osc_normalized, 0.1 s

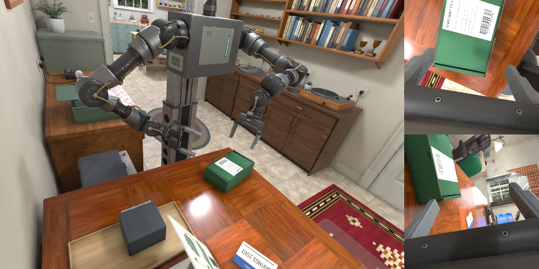R 337 -256 156, 84 53 -12, 14 1 99, 110. L 442 -58 169, 3 -35 -94, -100 -9 0, 110. Base. Camera 874 -783 668, -59 62 -52, 66 74 13

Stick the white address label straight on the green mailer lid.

[0.000, 0.000, 0.000, 0.000, 0.000, 0.000, -1.00, 0.001, 0.009, 0.005, 0.000, 0.000, 0.000, -1.00, 0.000, 0.000, 0.000]
